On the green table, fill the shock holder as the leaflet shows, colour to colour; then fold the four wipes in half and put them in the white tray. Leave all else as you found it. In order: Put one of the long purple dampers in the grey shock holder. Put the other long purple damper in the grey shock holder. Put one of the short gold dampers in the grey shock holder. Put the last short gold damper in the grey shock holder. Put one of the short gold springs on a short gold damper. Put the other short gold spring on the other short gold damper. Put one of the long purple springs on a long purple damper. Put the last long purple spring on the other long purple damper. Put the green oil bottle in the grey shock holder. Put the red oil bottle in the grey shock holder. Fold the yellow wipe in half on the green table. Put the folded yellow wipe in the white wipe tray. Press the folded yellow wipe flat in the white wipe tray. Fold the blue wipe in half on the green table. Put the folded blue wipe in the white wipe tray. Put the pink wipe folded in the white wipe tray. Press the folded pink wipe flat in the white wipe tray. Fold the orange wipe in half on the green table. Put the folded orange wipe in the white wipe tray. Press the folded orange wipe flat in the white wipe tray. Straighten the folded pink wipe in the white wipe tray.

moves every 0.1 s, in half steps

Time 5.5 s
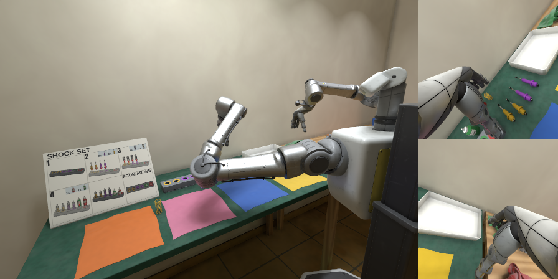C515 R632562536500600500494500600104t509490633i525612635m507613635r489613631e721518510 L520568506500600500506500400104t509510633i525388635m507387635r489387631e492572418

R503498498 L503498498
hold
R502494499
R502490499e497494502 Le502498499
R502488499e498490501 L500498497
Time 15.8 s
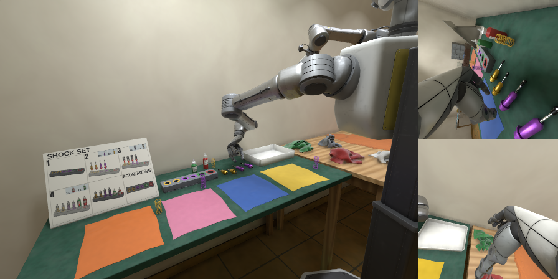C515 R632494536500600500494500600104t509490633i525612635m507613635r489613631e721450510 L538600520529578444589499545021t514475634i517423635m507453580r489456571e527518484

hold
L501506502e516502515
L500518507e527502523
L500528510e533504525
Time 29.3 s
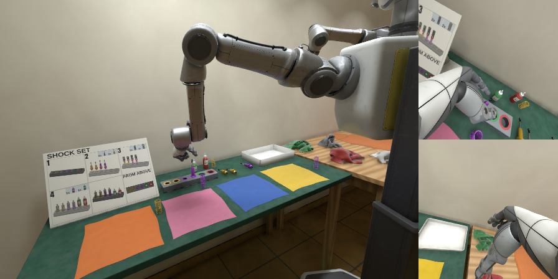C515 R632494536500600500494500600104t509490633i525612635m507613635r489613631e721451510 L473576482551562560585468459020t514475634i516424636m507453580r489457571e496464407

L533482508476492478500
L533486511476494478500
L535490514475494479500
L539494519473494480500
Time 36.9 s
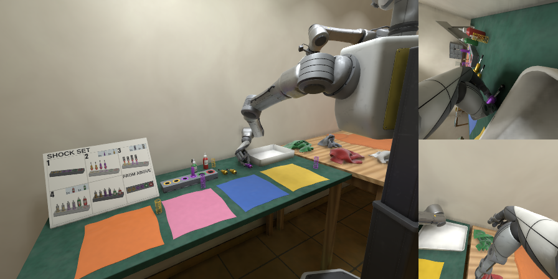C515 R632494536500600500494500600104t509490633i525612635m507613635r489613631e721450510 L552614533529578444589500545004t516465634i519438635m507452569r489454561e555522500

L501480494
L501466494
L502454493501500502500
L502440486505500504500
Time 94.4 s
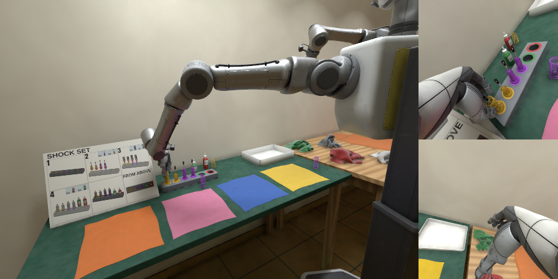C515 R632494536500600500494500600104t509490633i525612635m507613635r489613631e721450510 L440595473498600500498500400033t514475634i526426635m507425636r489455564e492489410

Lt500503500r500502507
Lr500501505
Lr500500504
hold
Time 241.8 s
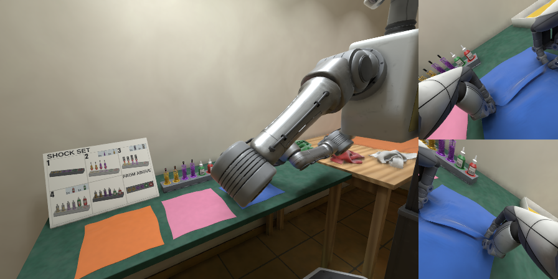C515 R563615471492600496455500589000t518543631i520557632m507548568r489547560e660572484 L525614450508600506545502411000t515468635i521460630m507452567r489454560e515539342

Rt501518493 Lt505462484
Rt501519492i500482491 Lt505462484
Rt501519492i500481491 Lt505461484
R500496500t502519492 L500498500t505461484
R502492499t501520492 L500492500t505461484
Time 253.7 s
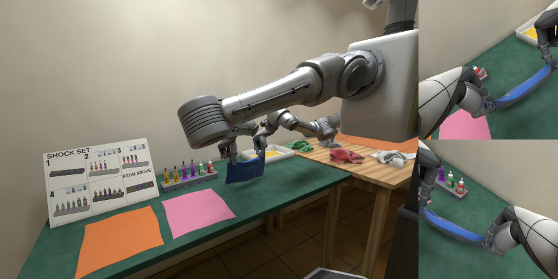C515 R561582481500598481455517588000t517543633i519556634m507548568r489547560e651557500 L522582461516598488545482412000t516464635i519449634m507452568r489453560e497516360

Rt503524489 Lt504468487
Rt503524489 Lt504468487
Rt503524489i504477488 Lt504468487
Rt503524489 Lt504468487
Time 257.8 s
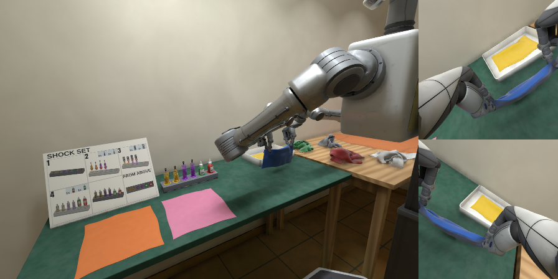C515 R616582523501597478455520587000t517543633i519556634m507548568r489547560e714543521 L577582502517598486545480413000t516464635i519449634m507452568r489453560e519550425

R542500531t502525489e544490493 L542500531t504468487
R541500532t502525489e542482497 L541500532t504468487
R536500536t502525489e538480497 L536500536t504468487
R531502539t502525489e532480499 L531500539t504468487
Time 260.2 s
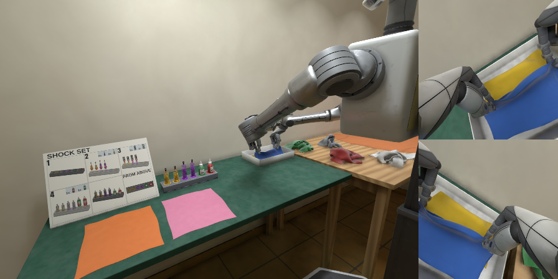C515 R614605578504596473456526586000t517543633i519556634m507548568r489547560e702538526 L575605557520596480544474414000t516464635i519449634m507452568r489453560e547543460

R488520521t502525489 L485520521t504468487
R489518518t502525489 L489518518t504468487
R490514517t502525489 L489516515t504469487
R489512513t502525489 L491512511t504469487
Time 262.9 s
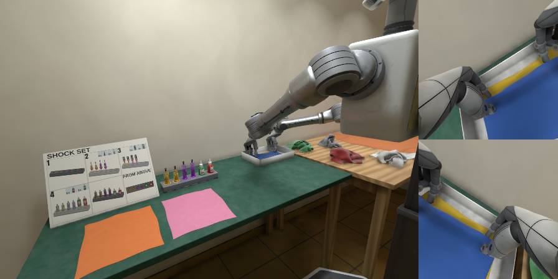C515 R610612585504596473456526586009t516532635i516568636m507547579r489543571e692540526 L571612565519596481544474414008t516467634i516432636m507454579r489456571e555541465

hold
hold
Lt500499500i500499500
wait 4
L498498494
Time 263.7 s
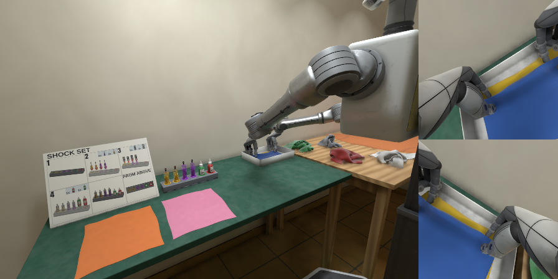C515 R610612585504596473456526586008t516534634i516568636m507547580r489543571e692540526 L571612565519596481544474414007t516466634i517432635m507453580r489457571e555541465

Li499499500
hold
hold
R500494500 L499494498
R497488502 L497490502
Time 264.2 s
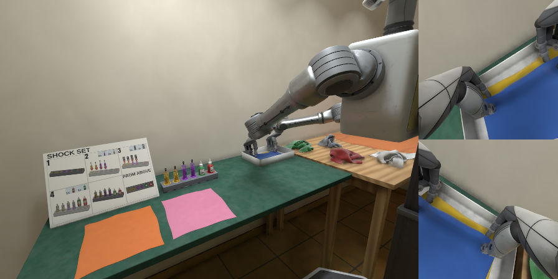C515 R610611585504596473456526586008t516534634i516568636m507547580r489543571e692540526 L571612564520596481544474414008t516466634i516432635m507453580r489457571e555541465

R495484504 L495484504e505482514
R495482504 L497480502i500501500e501482514
R497478502 L497476502
R499474498501500502500 L499476498
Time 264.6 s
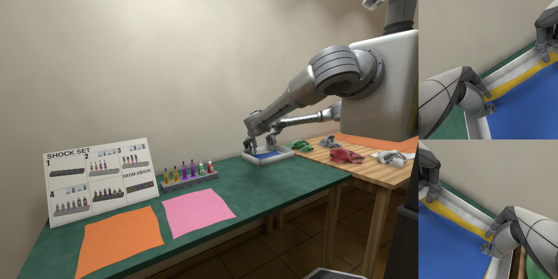C515 R609608586504596473456526586008t516534634i516568636m507547580r489543571e692538527 L570609566519596481544474414007t516466634i516432635m507453580r489457571e553538466

R501474494504500502500 L502474493501500502500
R505476489504500502500 L505476489504500502500
R507478485507500502500 L505478484507500502500
R507480482508500504500 L506480481508500504500
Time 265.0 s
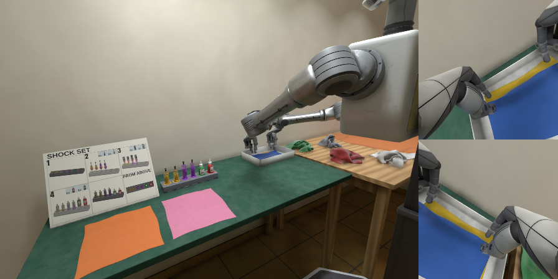C515 R610603585502597477456522587008t516534634i516568636m507547580r489543571e696537527 L571604564518597484544477413007t516466634i516433635m507453580r489457571e549539464

R507484480508500504500 L507484480509500506500
R510486480508500504500 L509486479508500504500
R509488481508500504500 L509490481507500502500
R505492484505500504500 L508490484506500501500
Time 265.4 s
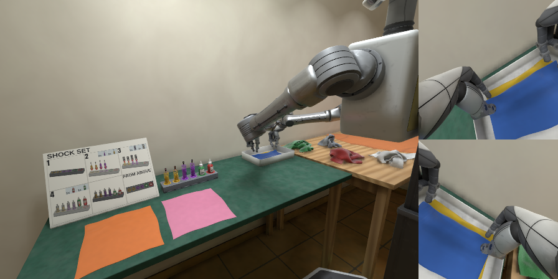C515 R612600581499599483455515588008t516534634i516568636m507547580r489543571e703539525 L573601561515598490545485412007t516466634i516433635m507453580r489457571e545542459

R503494490 L505494489503500500500
hold
hold
hold
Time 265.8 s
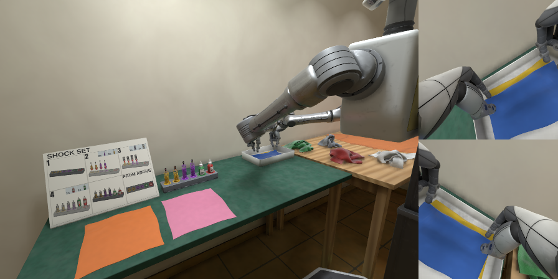C515 R612600581498599484455514588008t516534634i516568636m507547580r489543571e705540525 L573600560514599491545486412007t516466634i516433635m507453580r489457571e544543458

R502490489t500499500i500501500e502492503 L502490489t500501500i500498500
R504482482t499495500i500505500 L506482481501500502500t499505500i500495500
R506476478503500500500t499492500i500508500 L508476477t499508500i500492500
R509474471t498490500i499511500 L510474473t498510500i499490500
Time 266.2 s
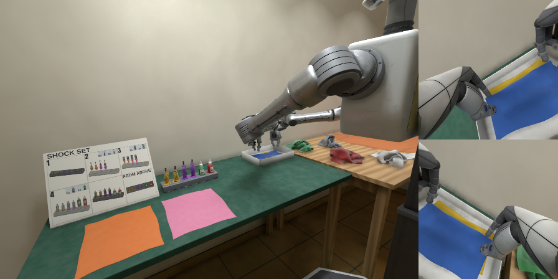C515 R613597578498599485455513588014t515530634i517572636m507548580r489543571e707538525 L574597557513599492545487412013t515470634i517429635m507453580r489457571e542543456

R508474464t498489500i499511500 L511474467501502502500t498511500i499489500
R507476455501500502500t498489500i499511500 L511478457t498511500i500488500e476504480
R507484445t498490500i500510500 L511486447502500499500t498510500i500489500e473510473
R507492435 L510490439i500493500e475516466
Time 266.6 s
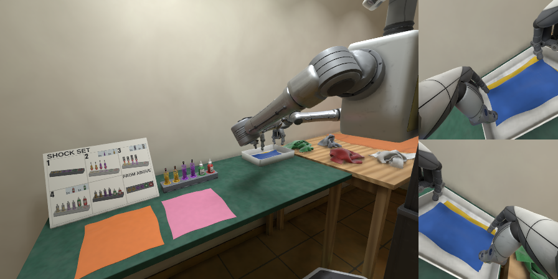C515 R615593569497599486455511589034t513517635i516585636m507548580r489543571e713539524 L577593549513599494545488411033t513483635i516414636m507453580r489457571e536545451

R504492430503500500500 L506494431501500502500i500497500e476518460
R501494427 L503494429t500502499e474516457
R497496428 L499496427500500500500e471516454
R494498428500498500500 L493498426500500500500e470516452
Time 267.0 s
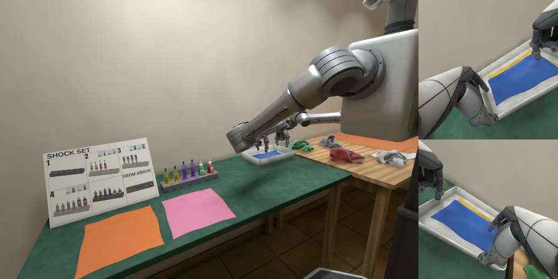C515 R615592554496599488455510589039t512513635i516589636m506548580r489543571e717543520 L577592534512599495545490411038t512487634i516411636m507453580r489457571e530549441

R491498427 L489500427e471514450
R490498428500500500500 L487498428500500500500e471510450
R485498429503500500500 L487498428
R483500429 L483500429
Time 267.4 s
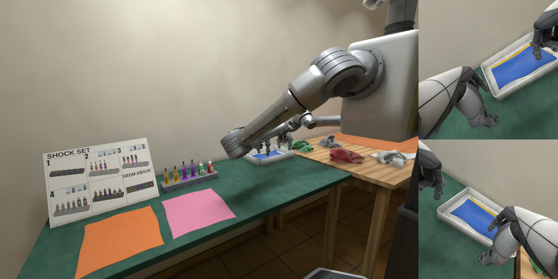C515 R613592538496599489455508589039t512513635i516589636m506548580r489543571e716548517 L575592518512599496545491411039t512487634i516411636m507453580r489457571e523552429

R479500431 L479502431501502502500
R475500432501500502500 L476502433
R473502433e466526488 L472504434
R472504434500502500500e459524488 L470504435500500500500
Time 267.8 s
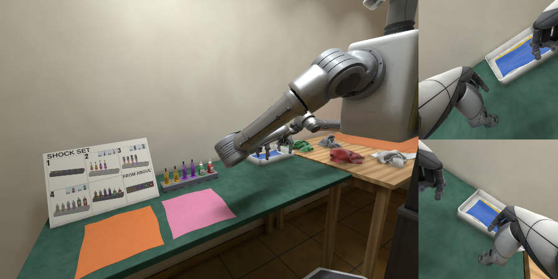C515 R608592523495599490455507589039t512513635i516589636m506548580r489543571e710554513 L569592504511599497545493411039t512487634i516411636m507453580r489457571e517553415

R470504435502502499500e454526484 L468504436501502502500
R467506435503502500500e451528481 L467506438
R466508436 L465508439500502500500
R465508439 L462506441501502502500e471476430
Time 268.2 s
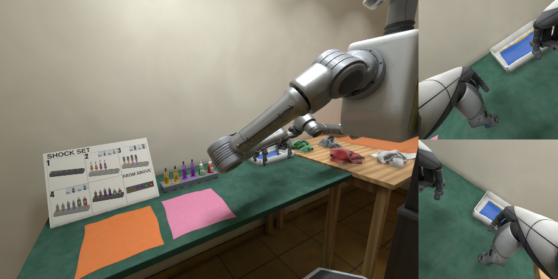C515 R600593510494599491456505590039t512513635i516589636m506548580r489543571e699561509 L561594490510599498544494410039t512487634i516411636m507453580r489457571e511550400

R464508440501502502500 L460506442e473472428
R462508441 L460508442501502502500e477472428
R460508442503500500500 L460510442e477468425
R459508443 L459510443503502500500e481464427
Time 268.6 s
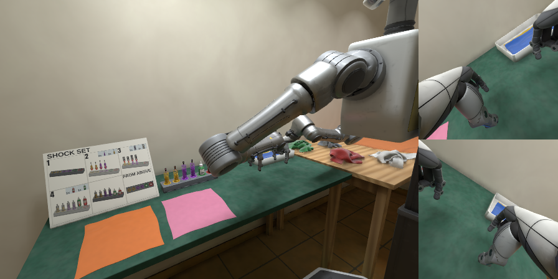C515 R591596497494600493457504590039t512513635i516589636m506548580r489543571e688566503 L552596478509600499543495410039t512487634i516411636m507453580r489457571e505544383

R457508445501502502500 L457510447
R455510446501502502500 L457510447
R457512447e446510470 L455512449501500502500
R456514450501500502500e447506472 L455514451
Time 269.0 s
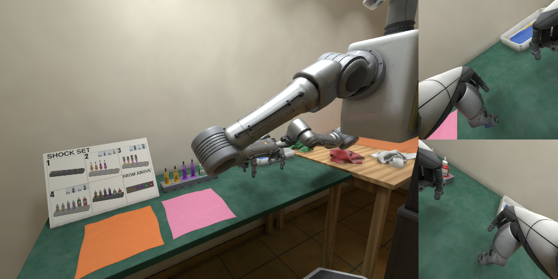C515 R581598485493600494458503591039t512513635i516589636m506548580r489543571e675570497 L542598467509600501542497409039t512487634i516411636m507453580r489457571e502535367

R460514455501502502500e452506471 L457514455501502502500
R462514458501502502500e454506471 L461514459
R464512464 L465512466
R469510471501500502500 L470512470503500500500
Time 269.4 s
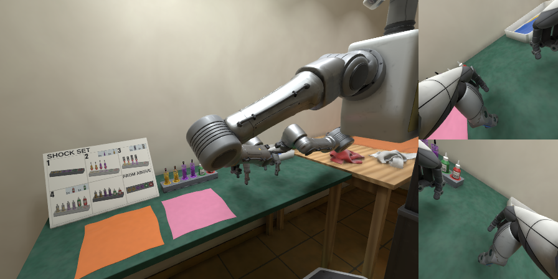C515 R572602476493600495459502591039t512513635i516589636m506548580r489543571e665571490 L532602458508600501541498409039t512487634i516411636m507453580r489457571e502527357

R474510474 L474510474
R479508478501500502500 L476508478
R484506482 L483506483
R488504487501500502500 L486504488
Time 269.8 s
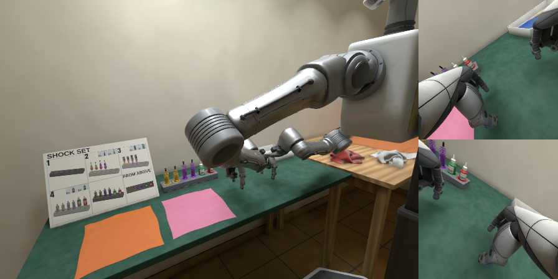C515 R566604471493600496459501591039t512513635i516589636m506548580r489543571e660571486 L527604453508600503541499409039t512487634i516411636m507453580r489457571e502522352

R494502492 L494502495
hold
hold
hold
hold
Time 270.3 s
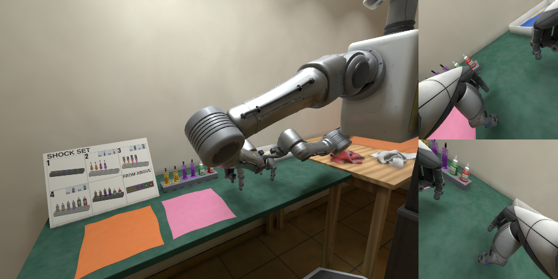C515 R565604471492600496459500591039t512513635i516589636m506548580r489543571e659571485 L526604453508600503541499409039t512487634i516411636m507453580r489457571e502522351

hold
R504498502 L504498502
hold
hold
hold
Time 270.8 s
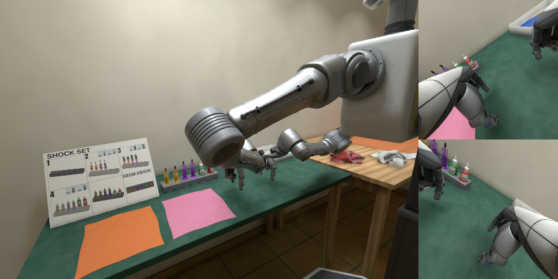C515 R565604471492600496459500591039t512513635i516589636m506548580r489543571e659571485 L526604453508600503541499409039t512487634i516411636m507453580r489457571e502522351

B500502500
B500508500
L502498499 B500517500
B500527500
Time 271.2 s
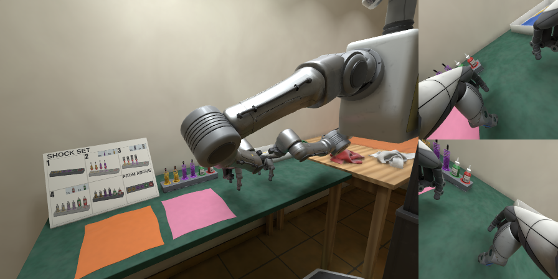C515 R561604469492600496459500591039t512513635i516589636m506548580r489543571e656571484 L522604451508600502541499409039t512487634i516411636m507453580r489457571e499522350

B500537500
B500545500
B500550499
B500554499
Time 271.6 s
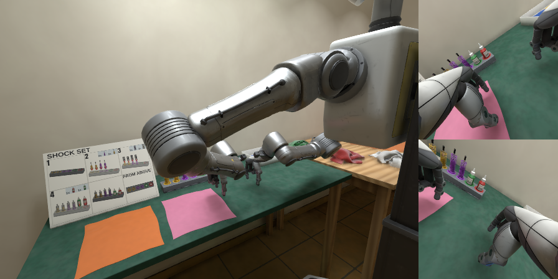C515 R543604459492600496459500591039t512513635i516589636m506548580r489543571e639571475 L503604441508600503541499409039t512487634i516411636m507453580r489457571e482522341

B500557500
B500559500
B500558500
B500556500
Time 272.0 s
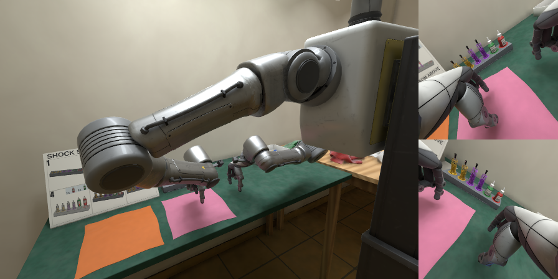C515 R520604448492600496459500591039t512513635i516589636m506548580r489543571e617571463 L480605430508600503541499409039t512487634i516411636m507453580r489457571e460522330

B500553500
B500547499
B500540499
B500532500
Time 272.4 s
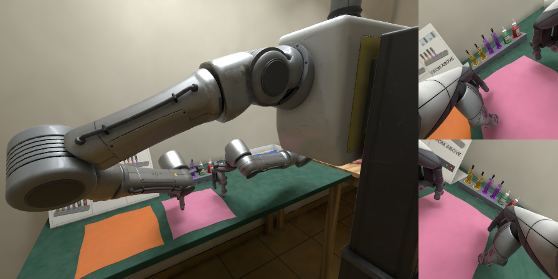C515 R503604439492600496459500591039t512513635i516589636m506548580r489543571e598572454 L463604421509600503541499409039t512487634i516411636m507453580r489457571e441522320

B500524500
B500514500
hold
hold
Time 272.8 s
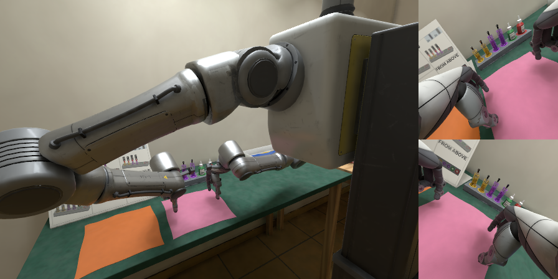C515 R498604436492600496459500591039t512513635i516589636m506548580r489543571e592572451 L459604418508600503541499409039t512487634i516411636m507453580r489457571e435522317

R506504501 L504502502 B500500500
R503512500 L501512502
R500518500500502500500 L501518502500502500500
R502520499 L502520503
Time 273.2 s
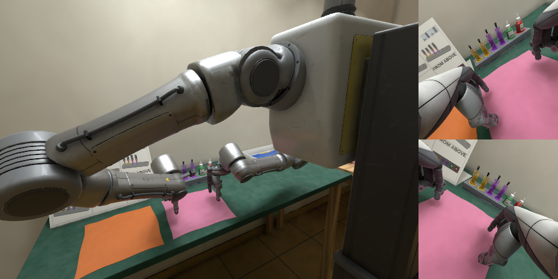C515 R498607437492600496460500592039t512513635i516589636m506548580r489543571e593572450 L459607419508600502540499408039t512487634i516411636m507453580r489457571e435524318

R506520501 L504518505
R507518502 L506516505
R505514504500502500500 L505514504501502502500
R504512502 L502512503
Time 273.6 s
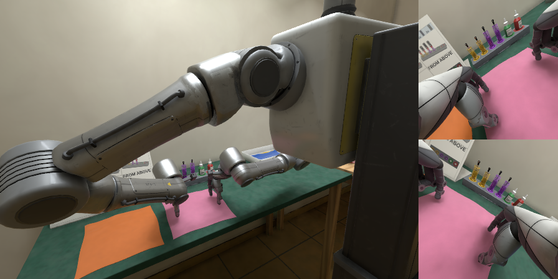C515 R499612437492600496461501592039t512513635i516589636m506548580r489543571e594573449 L459611420508600503539499408039t512487634i516411636m507453580r489457571e436528318

hold
hold
hold
R502502499 L503504498
R500508500 L502508499
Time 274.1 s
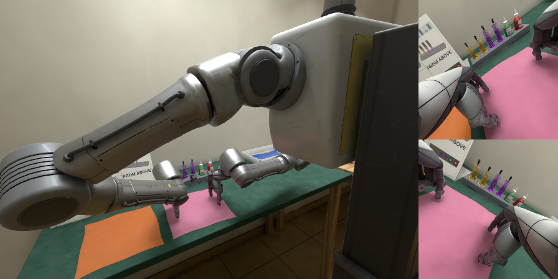C515 R499612437492600496461501592039t512513635i516589636m506548580r489543571e595573449 L459612420508600503539499408039t512487634i516411636m507453580r489457571e437530318

R500510500 L502510499
R502508499 L502510499
R502506499 L502508499
R502504499 L502504499
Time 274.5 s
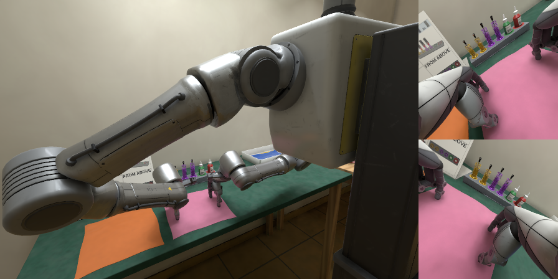C515 R499614437492600496461500592039t512513635i516589636m506548580r489543571e595574448 L459615421508600503539500408039t512487634i516412635m507453580r489457571e438531318

R502504499 L503504498
Rt500500499
L502504499
hold
Rt500501500i500499500 Lt500499500i500502500
Rt501503500i501495500 Lt500496500i500505500
